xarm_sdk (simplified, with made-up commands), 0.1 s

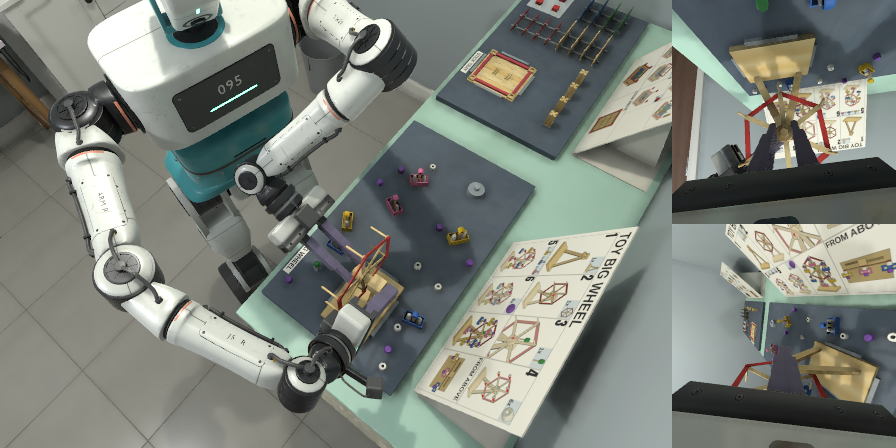R 570 28 187, -21 84 -50, 12 -48 -87, 0. L 494 7 183, 84 22 -49, -25 97 0, 27. Base. Camera 744 -178 972, -39 24 -89, 60 80 -5
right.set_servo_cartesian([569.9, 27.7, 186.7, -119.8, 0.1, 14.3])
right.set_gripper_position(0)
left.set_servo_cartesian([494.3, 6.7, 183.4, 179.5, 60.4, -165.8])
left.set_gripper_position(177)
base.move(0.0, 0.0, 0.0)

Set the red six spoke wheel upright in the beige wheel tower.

right.set_servo_cartesian([570.0, 28.0, 186.7, -119.8, 0.0, 14.3])
right.set_gripper_position(2)
left.set_servo_cartesian([499.7, 8.7, 183.4, 179.6, 60.4, -165.8])
left.set_gripper_position(111)
base.move(-0.1, 0.0, 0.0)
